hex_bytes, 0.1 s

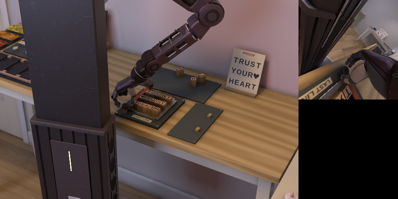R -95 986 1534, -1 100 0, -100 -1 7, 30, tips 13 19 104, 20 62 105, 5 62 104, -8 34 54, -18 33 49. Base. Camera 1858, 0 53 85, 100 1 0

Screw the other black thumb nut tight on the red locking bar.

80F7F57FA80880B75493A7FF7F18017FD7F08108007EF809800800800800800800800800800
